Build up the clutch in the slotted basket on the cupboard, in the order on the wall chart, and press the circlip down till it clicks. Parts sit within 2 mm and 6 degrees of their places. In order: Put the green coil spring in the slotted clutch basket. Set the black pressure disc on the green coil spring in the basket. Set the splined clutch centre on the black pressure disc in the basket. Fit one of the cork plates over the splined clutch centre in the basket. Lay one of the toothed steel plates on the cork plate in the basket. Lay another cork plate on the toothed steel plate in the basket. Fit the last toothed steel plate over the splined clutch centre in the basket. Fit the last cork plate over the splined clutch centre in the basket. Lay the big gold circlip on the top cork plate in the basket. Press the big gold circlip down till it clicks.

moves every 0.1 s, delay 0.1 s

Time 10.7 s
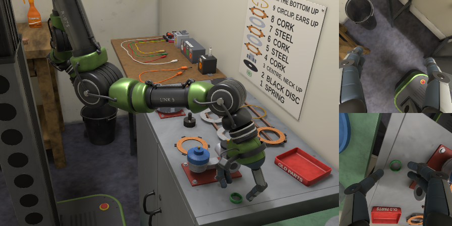C530 R542635403497600503428496569050t500466645i512533646m488533646e453589449 L392686639522588542582506444126t500575645i512426647m488426647e400593560

R500501500
R500503500
R500505500
R499506500
R499506499
R499506500
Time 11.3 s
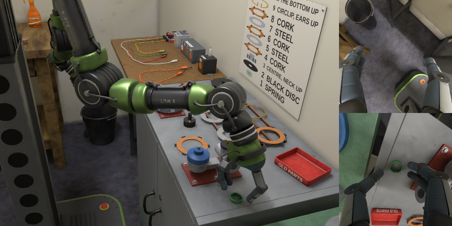C530 R542638403497600503428496569050t500466645i512533646m488533646e453589449 L392686639522588542582506444126t500575645i512426647m488426647e400593560

R499506500
R499506500
R499506500
R499506500
R499506500
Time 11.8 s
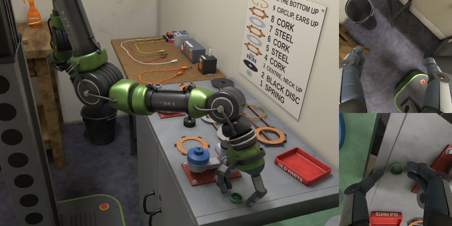C530 R542641403497600503428496569050t500466645i512533646m488533646e453589449 L392686639522588542582506444126t500575645i512426647m488426647e400593560

R499506500
R499506500
R499499500
hold
hold
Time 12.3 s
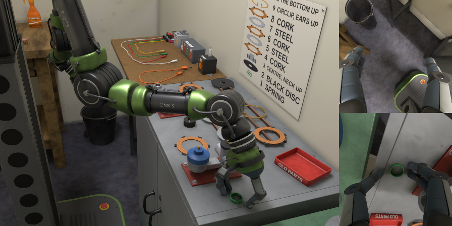C530 R542642403497600503428496569050t500466645i512533646m488533646e452589449 L392686639522588542582506444126t500575645i512426647m488426647e400593560

hold
R499499499
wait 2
Rt500509500i500491500m500491500
Rt500512500i500488500m500488500
Rt500512500i500488500m500488500
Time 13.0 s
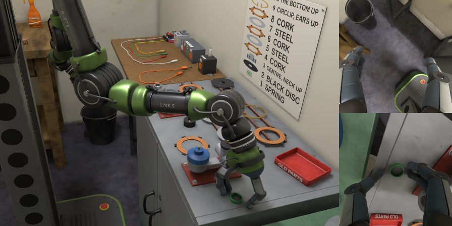C530 R542642403497600503428496569043t500470645i512530646m488530646e452589449 L392686639522588542582506444126t500575645i512426647m488426647e400593560

Rt500502500i500499500m500499500
Rt500506498i500496499m500496499
Rt500501500i500499500m500499500
Rt500507498i500495499m500495499
Rt500510497i500492498m500492498
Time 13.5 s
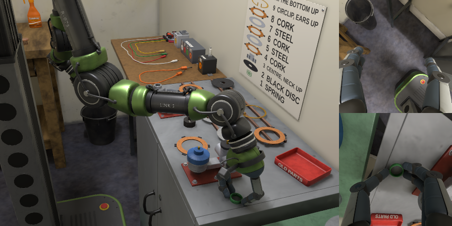C530 R542642403497600503428496569027t500478645i512522646m488522646e452589449 L392686639522588542582506444126t500575645i512426647m488426647e400593560

Rt500512496i500491498m500490498
Rm500490497
Ri500491497
hold
hold
hold
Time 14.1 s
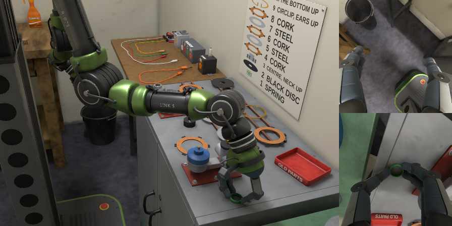C530 R542642403497600503428496569023t500480644i512520646m488521646e452589449 L392686639522588542582506444126t500575645i512426647m488426647e400593560

hold
R499487500
R498473501500499500500
R497456505500498499500
R495445512500496500500
R492441521500495500500
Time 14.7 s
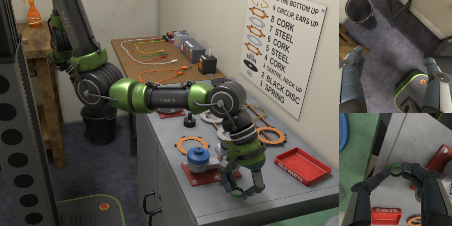C530 R542630404498600502426497568023t500480644i512520646m488521646e452589449 L392686639522588542582506444126t500575645i512426647m488426647e400593560

R489442529500494500500
R486449538500494500500
R483455545500494500500
R481464552500494501500
R480470556501493501500
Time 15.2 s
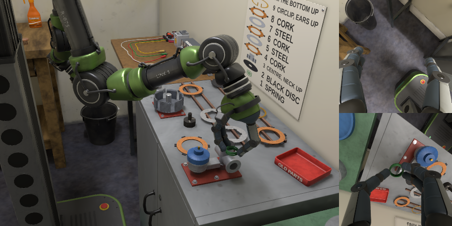C530 R536608420498600501421498561023t500480644i512520646m488521646e449590453 L392686639522588542582506444126t500575645i512426647m488426647e400593560

R479477559501493501500
R479481560501492500500
R478486561501492500500
R478489562501492500500
R478493562500492501500
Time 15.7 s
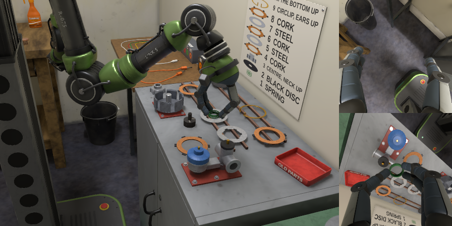C530 R527600443498600501415497552023t500480644i512520646m488521646e441592459 L392686639522588542582506444126t500575645i512426647m488426647e400593560

R478496563500492501500
R478498563501492500500
R478499563501493500500
R478500562501493500500
R478501562501493500500
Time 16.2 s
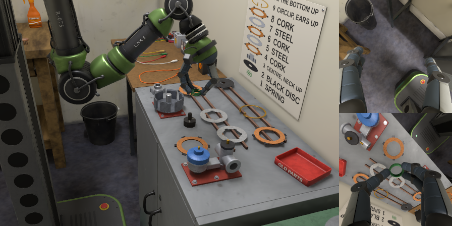C530 R516599473497600500409498541023t500480644i512520646m488521646e434593461 L392686639522588542582506444126t500575645i512426647m488426647e400593560

R479504562501492500500
R479506562501492500500
R479510561501493501500
R479514560501493501500
R480521558501494501500
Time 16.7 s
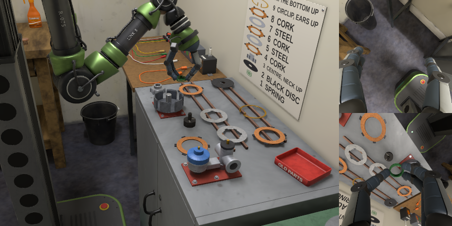C530 R507601497497600500405497532023t500480644i512520646m488521646e432593462 L392687639522588542582506444126t500575645i512426647m488426647e400593560

R481528555501494500500
R484537547501495500500
R487544536501495500500
R492544522501496500500
R495538511501497500500
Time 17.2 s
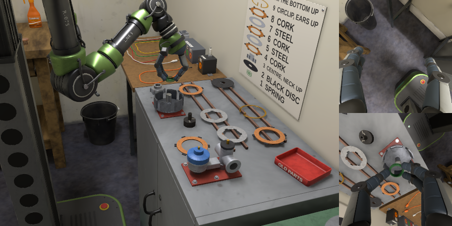C530 R500616518497600500403497524023t500480644i512520646m488521646e431593462 L392687639522588542582506444126t500575645i512426647m488426647e400593560

R498524503
R499511500
hold
hold
hold
